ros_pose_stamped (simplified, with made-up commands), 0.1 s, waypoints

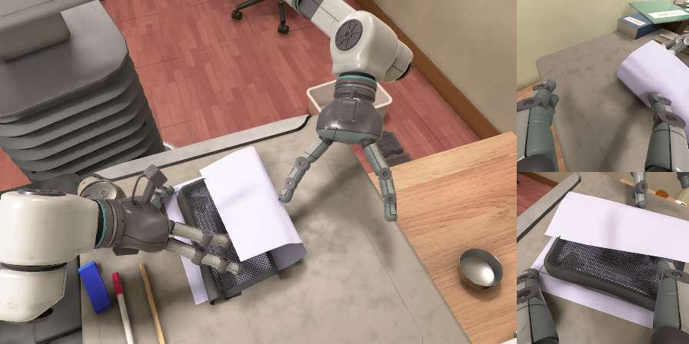R 547 113 50, -2 73 -68, 97 18 17, 126, tips 0 -96 133, 12 74 147, -12 102 130. L 644 284 86, 60 -60 -53, -74 -66 -9, 126, tips 0 75 145, 12 -74 147, -12 -74 147. Camera 876 51 571, -55 27 -79, 51 86 -7
right_pose: {position: {x: 0.5467, y: 0.1127, z: 0.0501}, orientation: {x: -0.559, y: -0.726, z: -0.310, w: 0.253}}
right_gripper: {position: 0.1261}
right_thumb: {thumb_x: 0.0000, thumb_y: -0.0957, thumb_z: 0.1330}
right_index: {index_x: 0.0115, index_y: 0.0739, index_z: 0.1465}
right_middle: {middle_x: -0.0115, middle_y: 0.1016, middle_z: 0.1298}
left_pose: {position: {x: 0.6438, y: 0.2837, z: 0.0859}, orientation: {x: 0.789, y: -0.377, z: 0.456, w: 0.164}}
left_gripper: {position: 0.1261}
left_thumb: {thumb_x: 0.0000, thumb_y: 0.0749, thumb_z: 0.1453}
left_index: {index_x: 0.0115, index_y: -0.0741, index_z: 0.1465}
left_middle: {middle_x: -0.0115, middle_y: -0.0740, middle_z: 0.1467}

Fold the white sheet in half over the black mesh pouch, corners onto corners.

right_pose: {position: {x: 0.5486, y: 0.1144, z: 0.0455}, orientation: {x: -0.555, y: -0.729, z: -0.318, w: 0.246}}
right_thumb: {thumb_x: 0.0000, thumb_y: -0.0836, thumb_z: 0.1416}
right_index: {index_x: 0.0115, index_y: 0.0745, index_z: 0.1467}
right_middle: {middle_x: -0.0115, middle_y: 0.1019, middle_z: 0.1295}
left_pose: {position: {x: 0.6436, y: 0.2842, z: 0.0861}, orientation: {x: 0.790, y: -0.375, z: 0.456, w: 0.163}}
left_thumb: {thumb_x: 0.0000, thumb_y: 0.0755, thumb_z: 0.1456}
left_middle: {middle_x: -0.0115, middle_y: -0.0733, middle_z: 0.1472}
